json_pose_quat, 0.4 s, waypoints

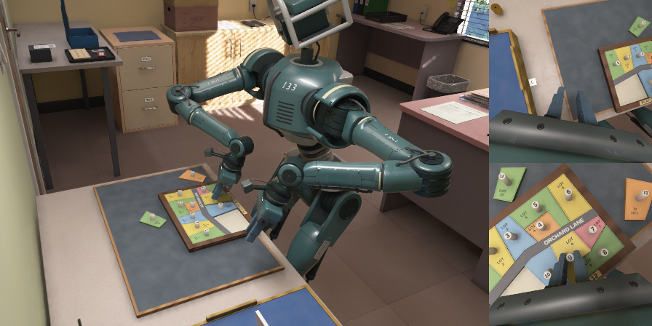R 309 -45 56, 32 -25 -92, -45 -89 9, 14. L 360 306 157, 38 -20 -90, -46 -89 0, 24. Base. Camera 787 1065 838, -41 -78 -48, -89 45 4
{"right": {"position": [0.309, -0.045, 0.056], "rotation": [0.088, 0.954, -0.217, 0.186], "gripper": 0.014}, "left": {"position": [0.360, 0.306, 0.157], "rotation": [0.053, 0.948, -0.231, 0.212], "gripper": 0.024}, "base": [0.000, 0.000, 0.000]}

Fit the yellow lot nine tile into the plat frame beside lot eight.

{"right": {"position": [0.307, -0.048, 0.049], "rotation": [0.051, 0.951, -0.225, 0.206], "gripper": 0.006}}
